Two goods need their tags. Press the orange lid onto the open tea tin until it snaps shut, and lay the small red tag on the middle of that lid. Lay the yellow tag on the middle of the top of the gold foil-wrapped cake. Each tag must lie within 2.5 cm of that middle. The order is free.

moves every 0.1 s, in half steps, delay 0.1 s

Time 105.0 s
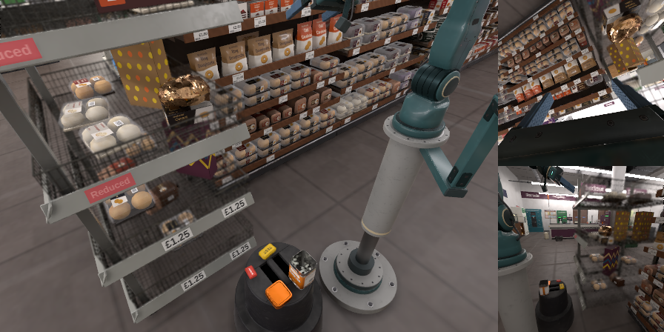C540 R534537450455551573411483457110

hold
R496510493506492500500
R486526482519480499494
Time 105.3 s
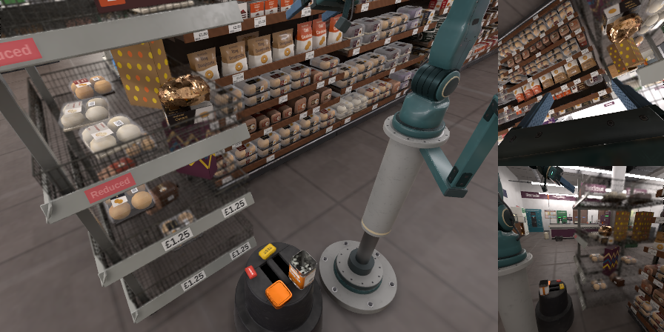C540 R534538450455551573411483457110

R473550466528466497500
R463574449534454496500
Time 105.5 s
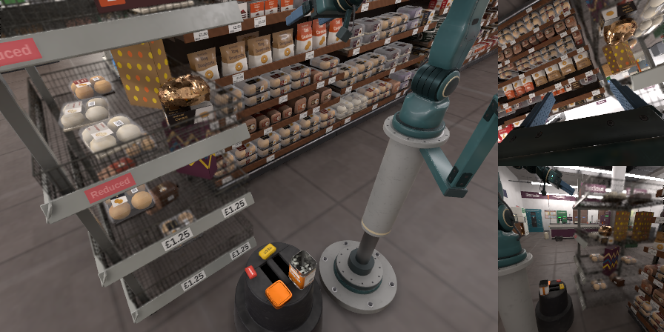C540 R532540449451547573414486451104

R460592438528452497500
R457602432513456497500
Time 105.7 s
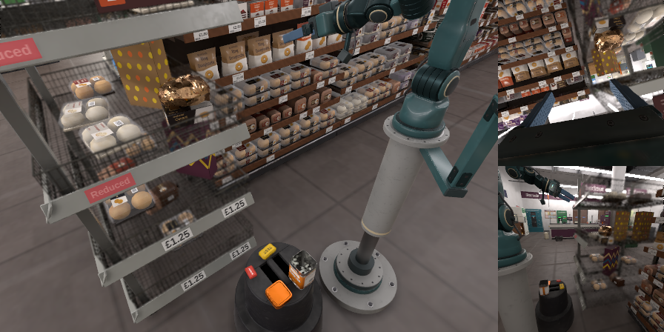C540 R527550442436537568426497432104

R460608430497466497500
R462610431483478496500
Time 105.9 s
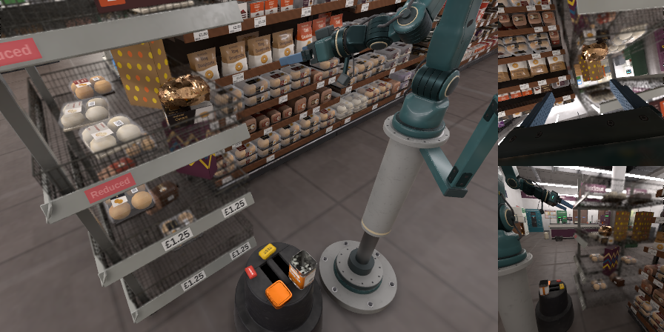C540 R523561435427535558437500422104

R464612431470490497500
R466614432462500497500
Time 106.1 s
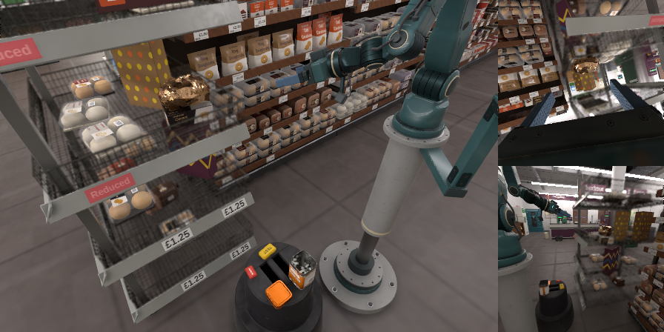C540 R519573427424541551443494418104

R470614433458508496500
R473614435454514495500
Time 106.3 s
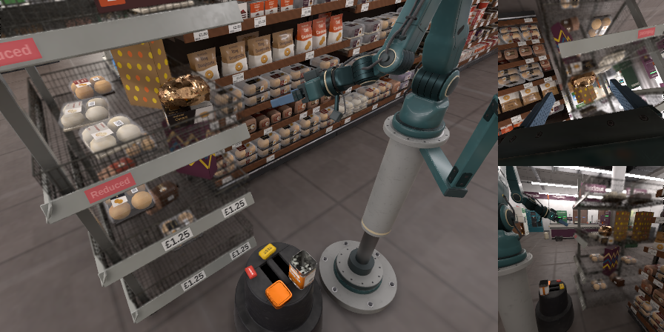C540 R515586420425549545441483421104

R475616434450522496500
R477616434450530496500
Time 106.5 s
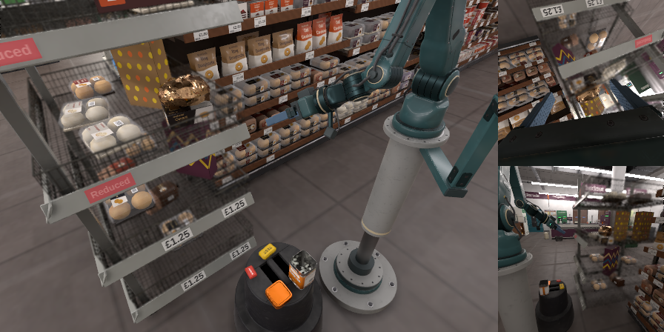C540 R512598413429558540436471429104

R480616433448534493500
R483614436451538492500
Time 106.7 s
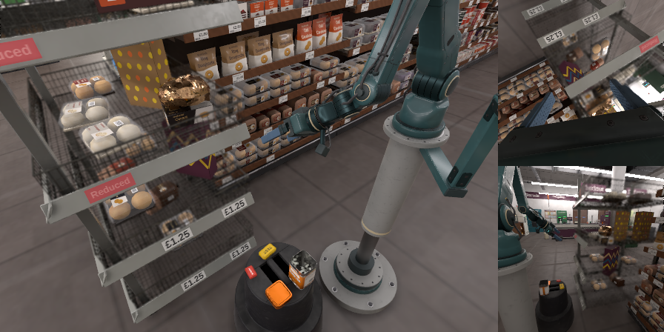C540 R511608407433564538430462440104

R487616437451542490500
R490618434453544490500
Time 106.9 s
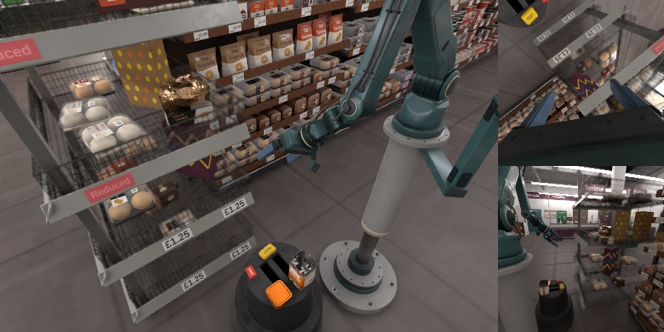C540 R508623399442574533419454463104

R491616436455546491500
R494618435457546489500
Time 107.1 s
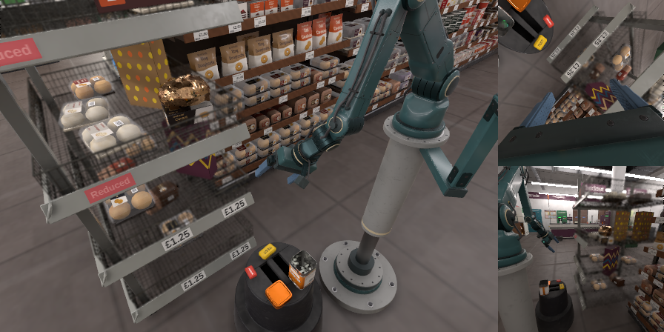C540 R507636392450582529413452486104

R498618435460546486500
R502616436465546485500
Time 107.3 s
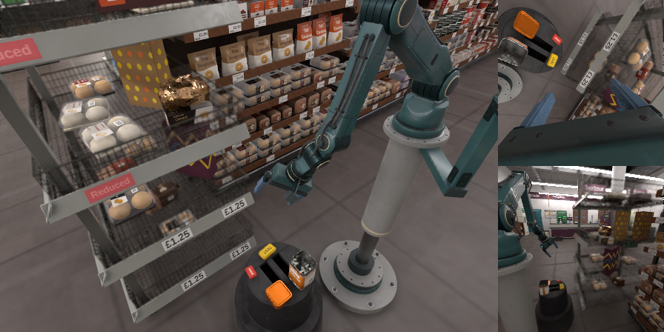C540 R507646386456586525411454503104

R503616437469546484500
R507618438471544484500
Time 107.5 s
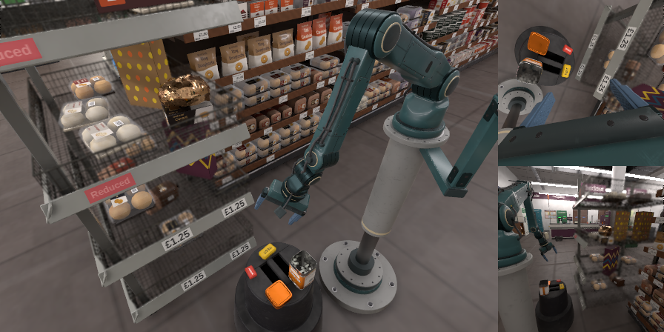C540 R507662378468593519412463529104

R507618440473542485500
R506620444475542483500
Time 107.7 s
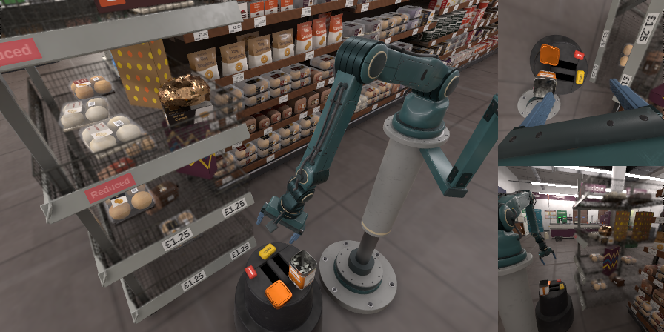C540 R508675371476596515416472547104

R505618446480538483500
R506620450484534483500
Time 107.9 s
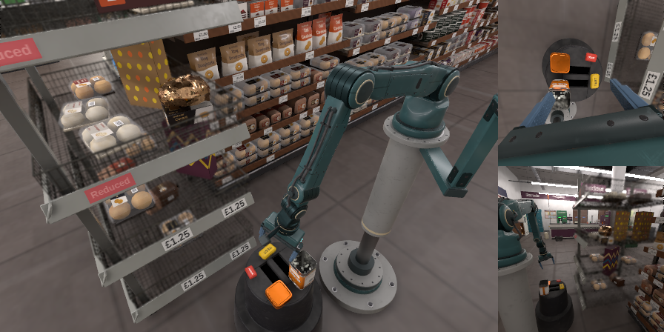C540 R508687365484598510423482561104

R505622454485532486500
R506622460487528486500
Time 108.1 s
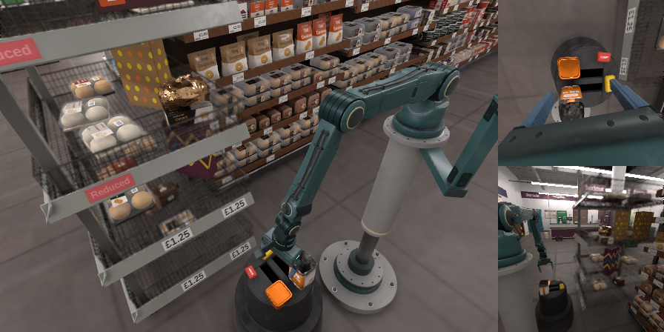C540 R509701360491599506431490571104

R503622470491524487500
R502614482494516492500
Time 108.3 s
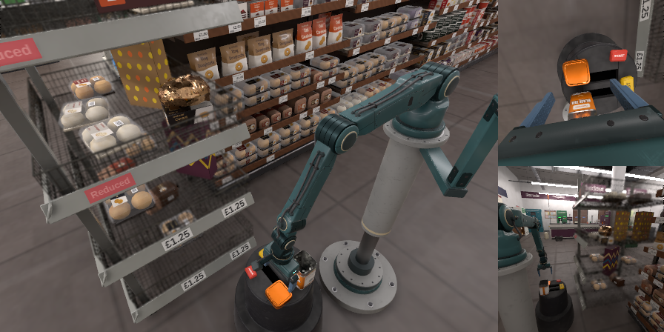C540 R510714356497600502438496579104

R501596490495510497500
R499572496
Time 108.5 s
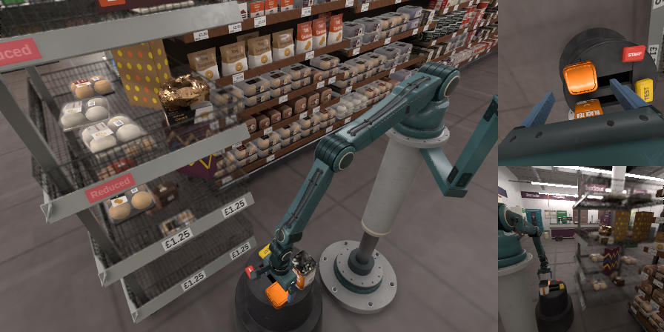C540 R510723354500600501442499581104

R498542500
R500516502
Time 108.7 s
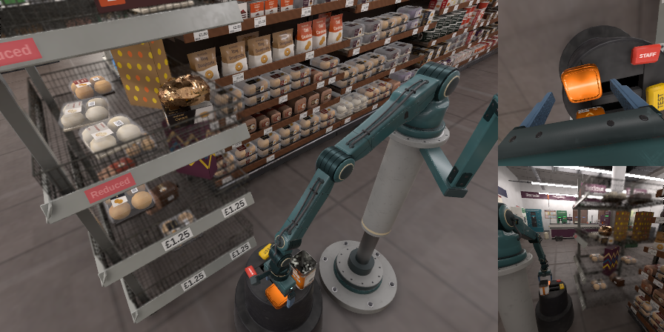C540 R510732354500600500444500583104

hold
hold
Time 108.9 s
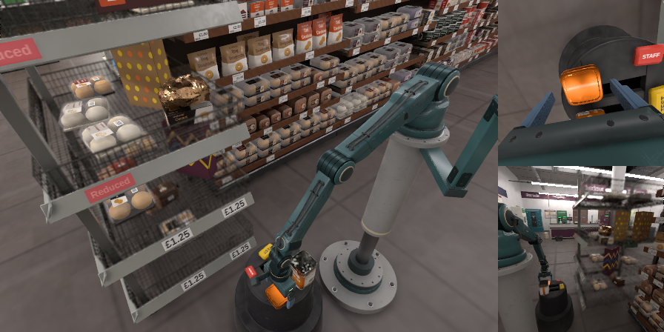C540 R510734354500600500443500582104

R500502500
R503514505
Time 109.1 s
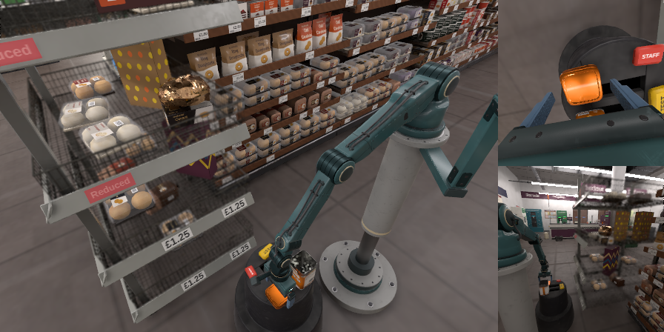C540 R510734354500600500443500582104

R504526509
R502530509
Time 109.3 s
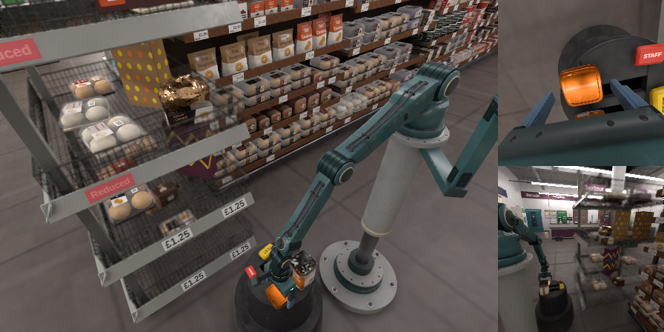C540 R510736355500600500443500582104

R501526502
R500516500
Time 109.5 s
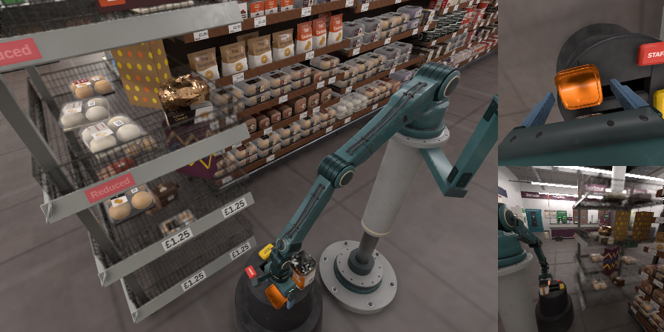C540 R510739355500600500443500582104

hold
hold
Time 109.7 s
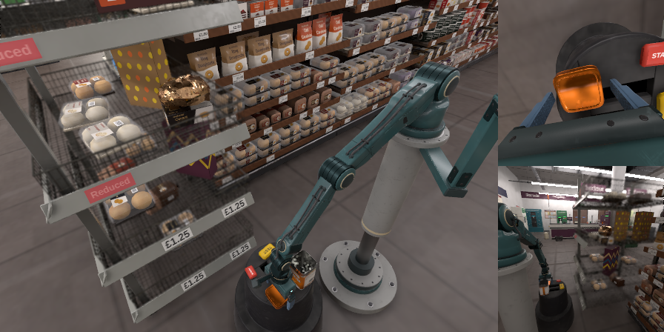C540 R510740355500600500443500582104

R500500500500500500460
R500500500500500500460
R502500500500500500460
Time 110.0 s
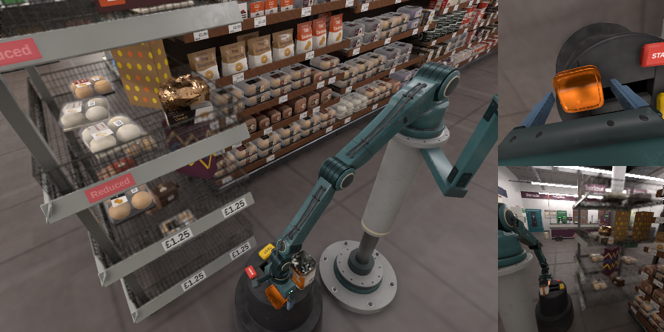C540 R510740355500600500443500582104

hold
R500500500500500500460
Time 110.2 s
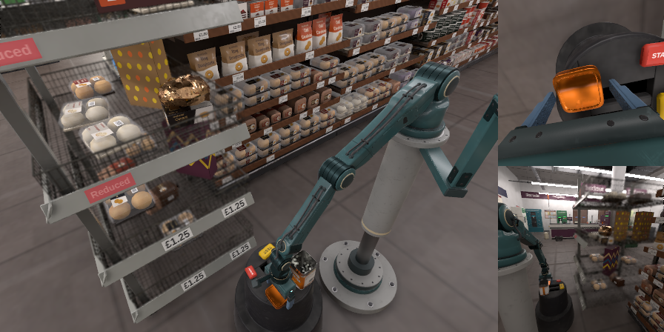C540 R510740355500600500443500582100

R500500500500500500490
R500500500500500500490
R500500500500500500490
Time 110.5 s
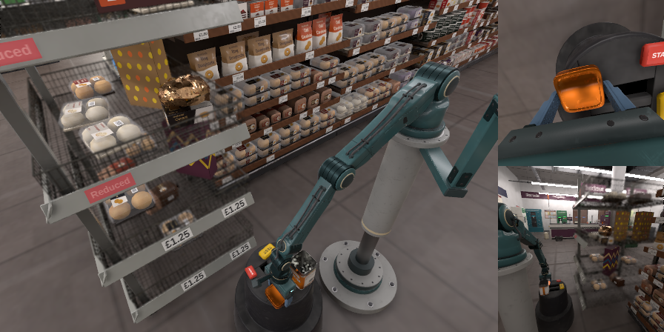C540 R510740355500600500443500582081

hold
R500500500
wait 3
R500482500
R500460500
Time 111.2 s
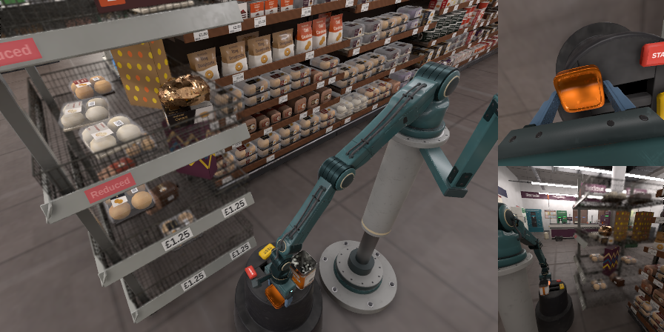C540 R511740355500600500443500582081

R498432500
R500412500
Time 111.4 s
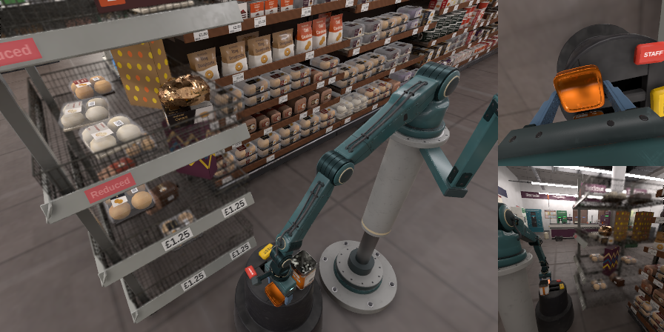C540 R510734355500600499443500582081

R503396503
R511394507
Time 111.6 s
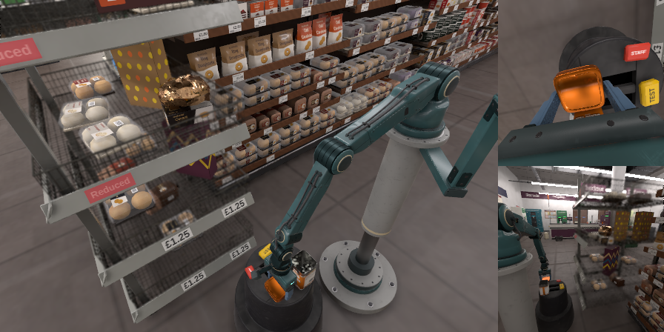C540 R510724355499600499443500582081

R521406514
R533426523
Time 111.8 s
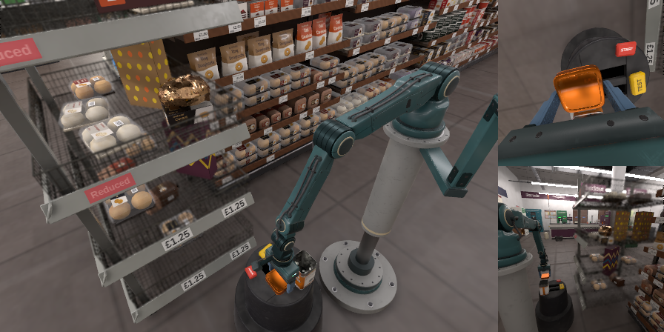C540 R512713356499600499443500582081

R549452535
R563474543
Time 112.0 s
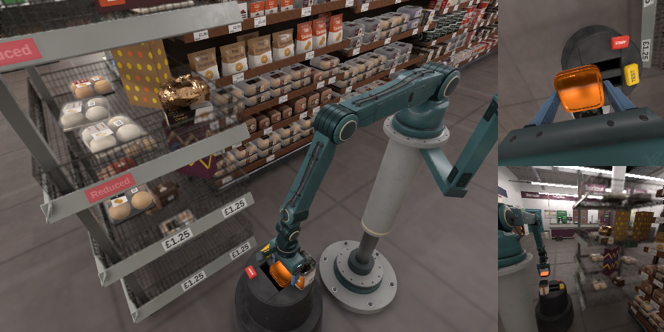C540 R516706359499600499443500582081

R574494550
R574508550
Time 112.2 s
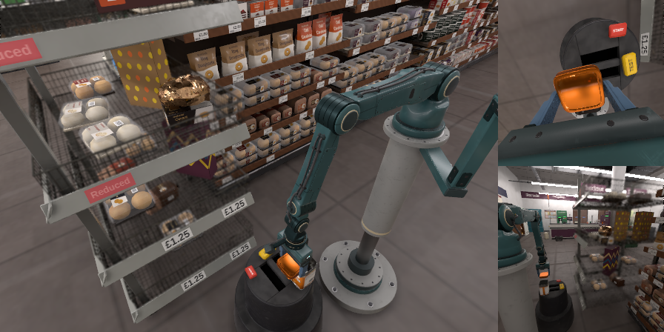C540 R523704364499600499443500582081

R553520536
R528526519
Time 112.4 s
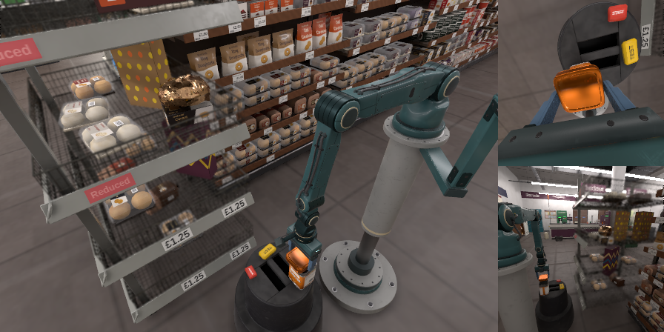C540 R531705369500600499443500582081

R511520507
hold
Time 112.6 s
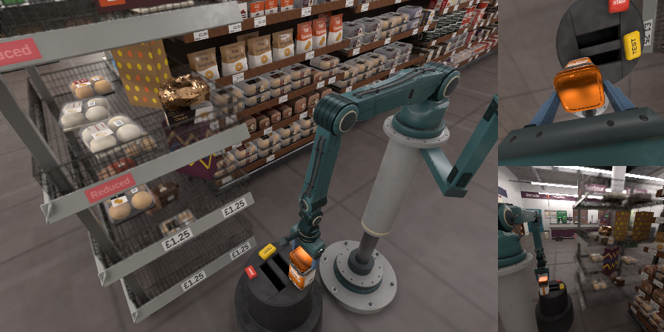C540 R533708371500600500443500582081

hold
hold
R498508500
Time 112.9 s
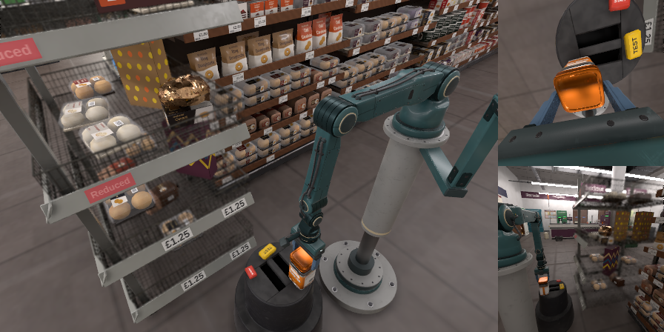C540 R533708371500600500443500582081

R498516500502500500500
R500520500
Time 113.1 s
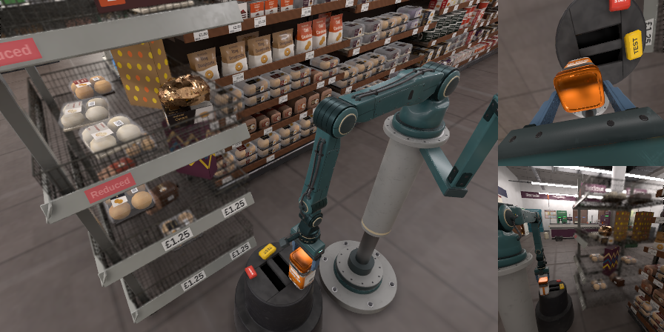C540 R533709371500600500443500582081

R500522498
R500522498
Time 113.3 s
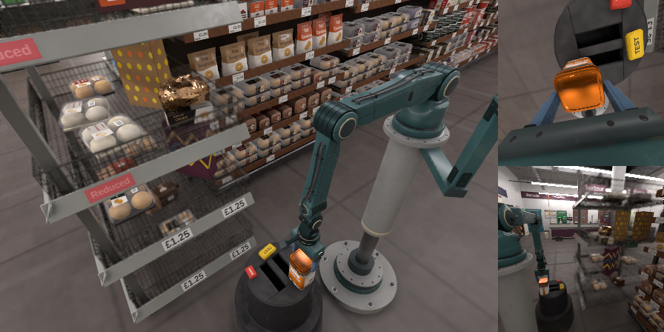C540 R533712371500600501443499582081

R500522500
R500524500
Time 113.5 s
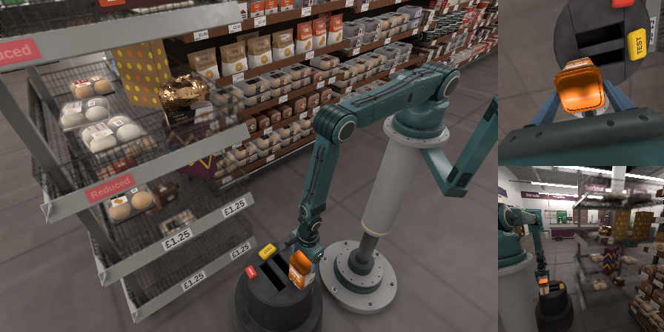C540 R533713370500600501443500582081

R500520500
R502518500
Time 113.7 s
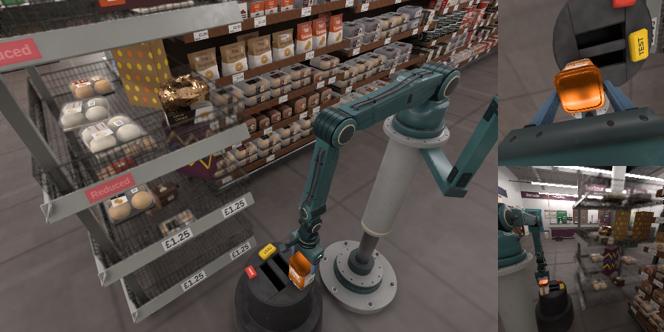C540 R533715370499600500443499582081

R502520500
hold
